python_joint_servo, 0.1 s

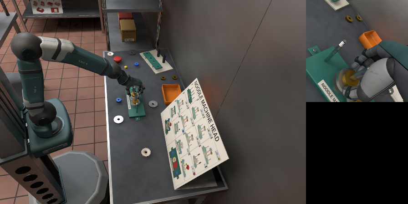R joints 0 3 126 14 0, 527 12 62, 0 0 -100, 100 -1 0, 40, tips 15 19 124, 24 74 125, 6 74 125. Torso joints 505. Base. Camera 193 -738 883, 36 58 -73, 89 -46 7
arm.servo_j([0.008, 0.050, 2.205, 0.239, 0.000])
arm.gripper.move(0.040)
arm.move_thumb(0.015, 0.019, 0.124)
arm.move_index(0.024, 0.074, 0.125)
arm.move_middle(0.006, 0.074, 0.125)
torso.move(0.505)
base.move(0.000, 0.000, 0.000)

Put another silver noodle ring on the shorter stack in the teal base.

arm.servo_j([0.007, 0.013, 2.176, 0.305, 0.000])
arm.gripper.move(0.041)
